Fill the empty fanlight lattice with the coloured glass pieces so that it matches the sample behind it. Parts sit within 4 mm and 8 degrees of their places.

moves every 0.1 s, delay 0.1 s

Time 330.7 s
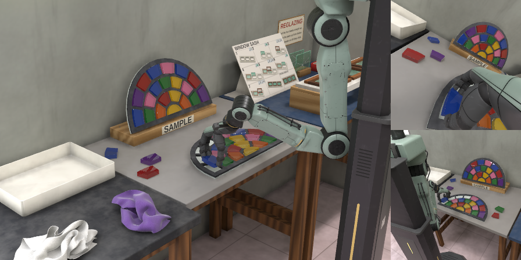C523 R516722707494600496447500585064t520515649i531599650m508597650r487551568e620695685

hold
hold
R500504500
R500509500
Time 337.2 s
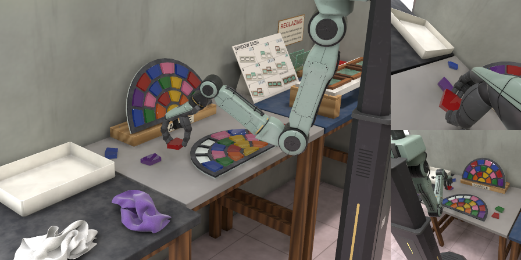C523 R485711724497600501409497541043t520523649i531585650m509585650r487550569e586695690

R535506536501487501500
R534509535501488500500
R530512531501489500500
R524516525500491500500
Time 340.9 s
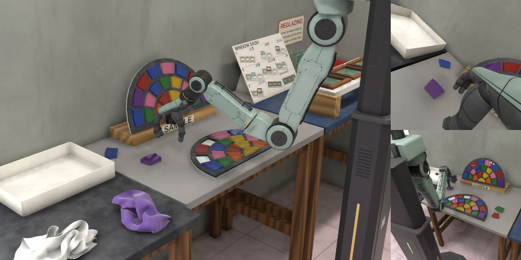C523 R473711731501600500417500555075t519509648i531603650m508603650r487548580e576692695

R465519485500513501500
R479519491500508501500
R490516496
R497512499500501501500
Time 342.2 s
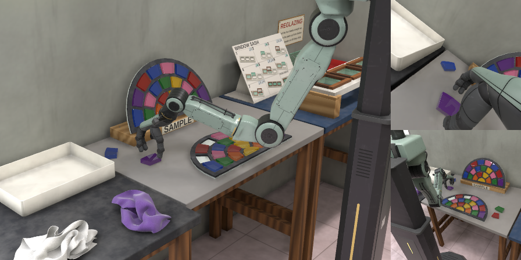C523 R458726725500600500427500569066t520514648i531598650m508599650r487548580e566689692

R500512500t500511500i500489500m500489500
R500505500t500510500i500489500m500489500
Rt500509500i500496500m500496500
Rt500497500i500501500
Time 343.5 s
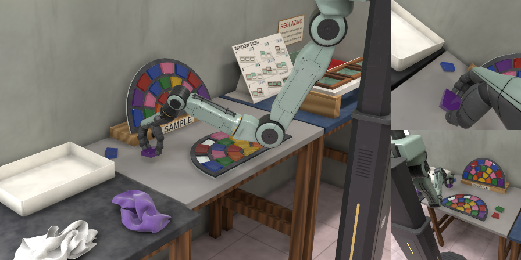C523 R460719725500600500426500567043t520524649i531586650m508586650r487548573e566688692

R533480501500481501500
R541485501501476501500r500501497
R546490502501473501500
R548496502500472501500
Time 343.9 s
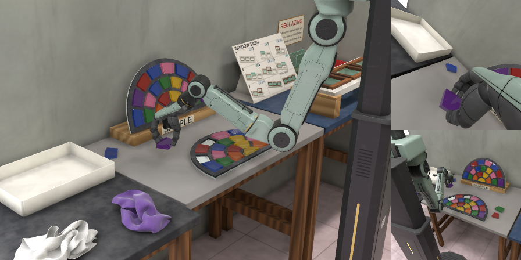C523 R475712725498600501409497541043t519524649i531586650m508586650r487550569e577692693

R548500501499472500500r500502499
R547506501499473500500
R546510501500473501500
R539515501500477500500
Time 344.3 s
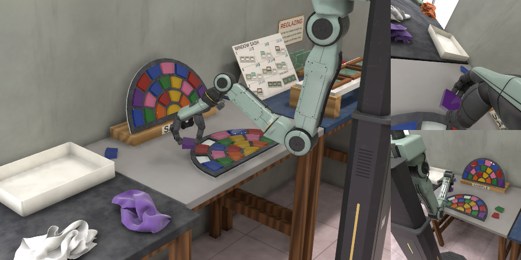C523 R496712725495600500400495500043t519524649i531586650m508586650r487552568e593696691

R529517501499483500500
R518517501499490499500
R509515501499495499500
R504510501
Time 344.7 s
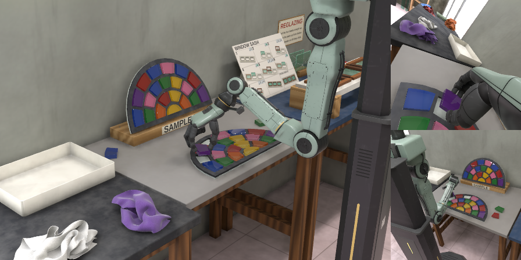C523 R507719725495600499403494478043t519524649i531586650m508586650r487552568e601696688

R502505500500499499500
R500502500
hold
hold
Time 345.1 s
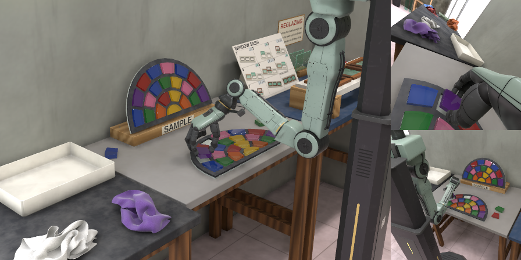C523 R508722725495600499403495476043t519524649i531586650m508586650r487552568e601696688

hold
R500505499500501500500
R499511499
R499510499500501500500
R500506500
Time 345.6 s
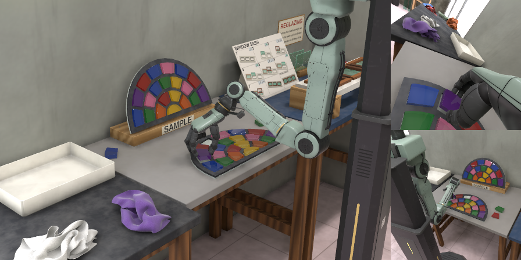C523 R507724725495600499403495477043t519524649i531586650m508586650r487552568e602696687

R501503501501500498500
R502501501501500497500
R502500500501500498500
R501500500
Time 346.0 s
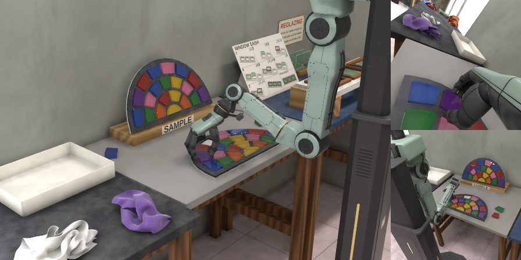C523 R508726725498600499403498477043t519525649i531586650m508586650r487552568e602696687

hold
hold
R501501501t501506499i500496499m500496499
Rt500499500i500499500m500499500
Ri500501500m500501500
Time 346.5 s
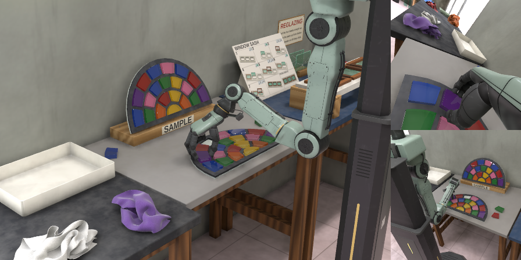C523 R508726725499600500403499477043t519525649i531587650m508587650r487552568e602696687

hold
R501496500t500498500m500500499
R501491500t500497500i500501500m500501500
R501486500t500493500i500504500m500504500r500500501
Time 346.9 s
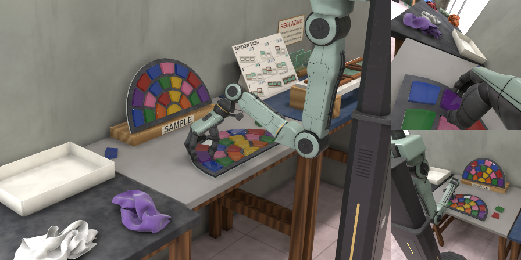C523 R508725725499600500403499477046t519524649i531589650m508589650r487552568e601696687

R499482501t500492500i500508500m500508500r500498505
R492480501500501499500t500490500i500510500m500510500r500497508
R482479502t500491500i500511500m500510500r500497508
R468481504499502500500m500507500r500499506
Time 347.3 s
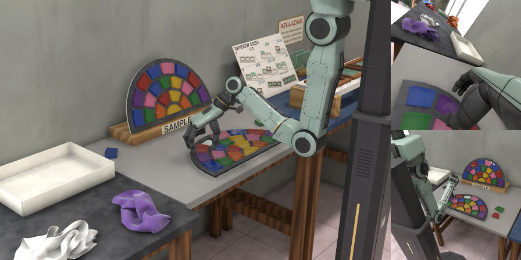C523 R507718725499600500402499478061t519516649i531596650m508596650r487550572e598696690

R456484506499503500500r500500504
R447488507500503500500
R442491508500503500500
R440494508500504500500
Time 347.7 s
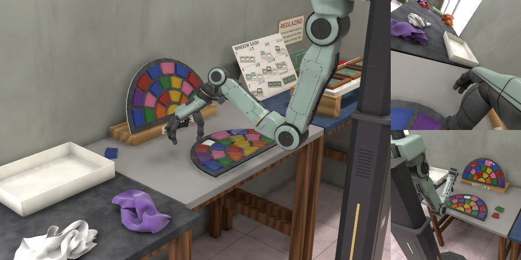C523 R489711728500600500402500481074t519510649i531603650m508603650r487549579e583693699

R440496508501504501500
R440499508501504502500
R441501507500504502500
R443503507500504501500
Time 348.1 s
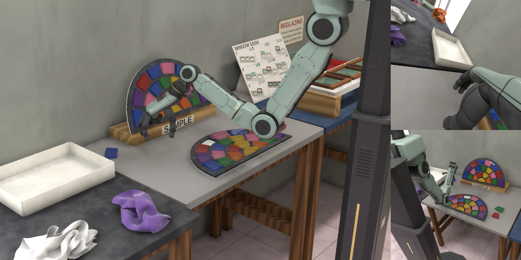C523 R459709733501600499401501488075t519510649i531603650m508603650r487549579e558682707

R446505507501503501500
R452507506501503502500
R458508506501503502500
R461509506501503502500
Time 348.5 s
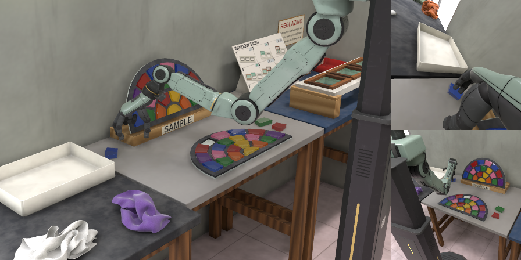C523 R439711735501600499400501492075t519510649i531603650m508603650r487549579e545673710

R465510505
R469513504501502501500
R476514504501502501500
R485514503
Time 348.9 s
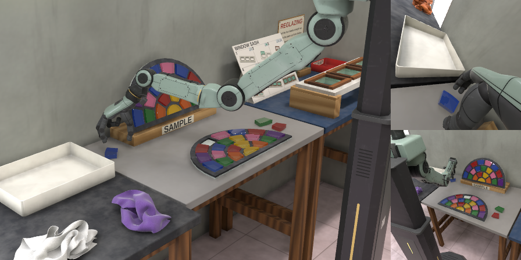C523 R423716738501600500400501495075t519510649i531603650m508603650r487549579e532661713

R492512501500501502500
R497508500
R500504500
hold
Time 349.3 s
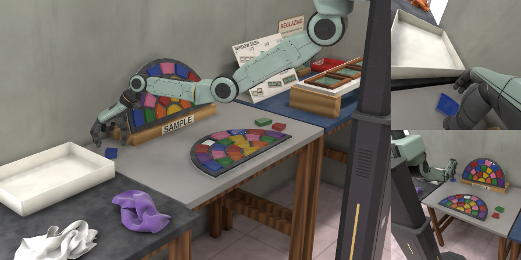C523 R418721739500600499400500497075t519510649i531603650m508603650r487549579e528655714

hold
hold
R500512500t500504500i500497500m500497500
R500523500t500508500i500494500m500493500
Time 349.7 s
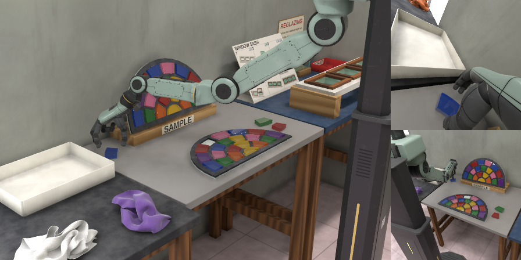C523 R418721739500600500400500497075t519510649i531603650m508603650r487549579e529656714

R500521500t500510500i500491500m500490500
R500512500501500500500t500511500i500489500m500489500
Rt500510500i500489500m500489500
Rt500509500i500489500m500494500
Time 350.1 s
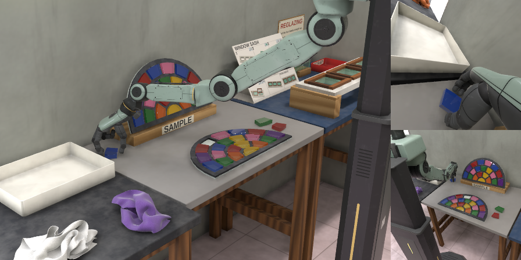C523 R418729739500600500400500497055t519519649i531594650m508593650r487549579e527654715

R500500500t500502500i500495500m500499500
Ri500499499m500498499
Rt501506499i499497499m500495499r500500498
Rt501512498i499495499m500493498r500500496
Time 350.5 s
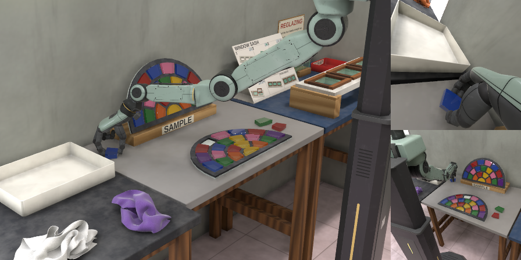C523 R418729739500600500400500497045t519523649i531587650m508588650r487549579e527654714

R500497500t501513497i499494499
R500493500t501514497i499492499m500492498r500500497
R500485500r500500497
R502479501r500500497
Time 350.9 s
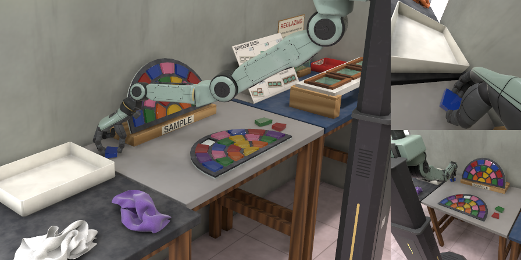C523 R418727739500600500400500497043t520525648i531587650m508587650r487549575e527654714

R508476503500502500500r500501497
R516477505500503500500r500501497
R525482507500504500500
R531487509499505500500r500501497
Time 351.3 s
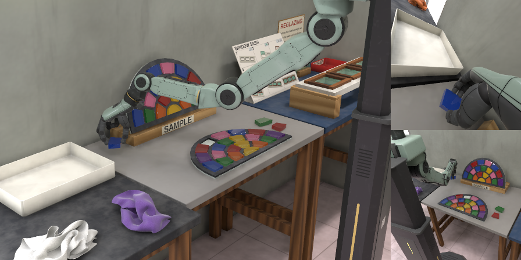C523 R423717740499600501400499500043t520525648i531586650m509586650r487550571e533661713

R535490510499506500500
R540491512500507500500
R545492513500508500500r500501499
R550494515500509500500
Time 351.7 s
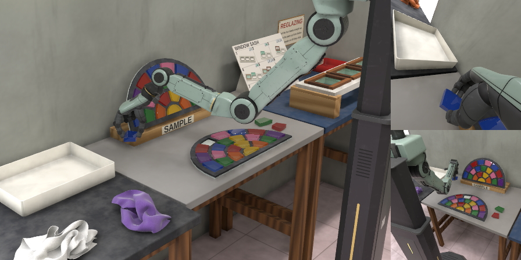C523 R442712745498600501401497512043t520525648i531586650m509586650r487551568e550677711

R557496517500509500500
R562497518499510500500
R563499519499511499500
R563501519500511499500
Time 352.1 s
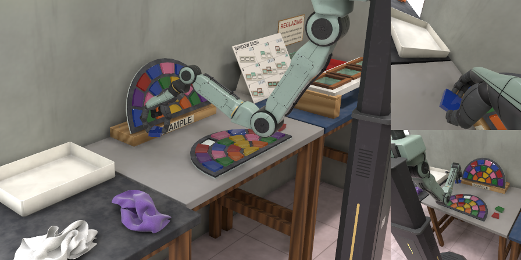C523 R465711751496600501403496525043t520525648i531586650m509586650r487552568e564685708

R563504518500511499500
R563506518500511500500
R563509519500511500500
R558512517500510499500
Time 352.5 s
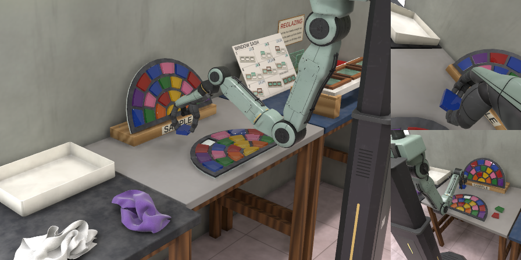C523 R493712759495600502409494541043t520525648i531586650m509586650r487552568e583693701

R547515514501508499500
R534516510501506499500
R521515506500504499500
R510512504
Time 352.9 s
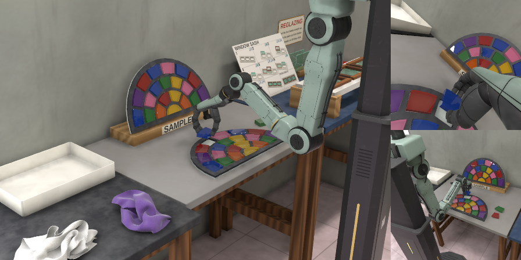C523 R512718763495600503414494551043t520524648i531586650m509586650r487552568e597696693

R504508502
R501505501
R501502500
hold
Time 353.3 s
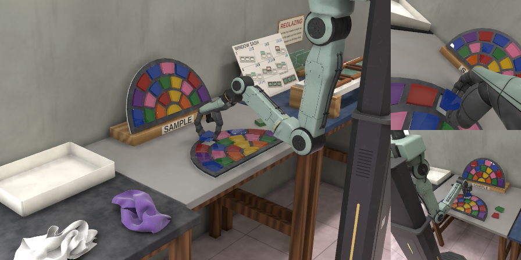C523 R514722764495600502414495551043t520525648i531586650m509586650r487552568e599696692

hold
hold
R499505500
R498510500499500499500
R499510500
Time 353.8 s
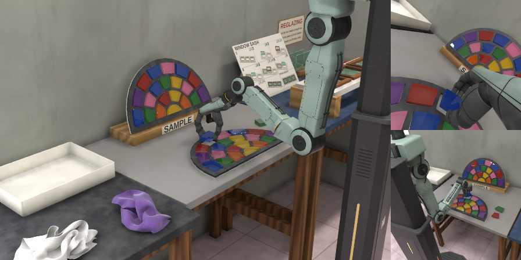C523 R514723764496600502414495551043t520525648i531586650m509586650r487552568e599696691

R500506501
R501503500499501499500
R502500499498501497500
hold
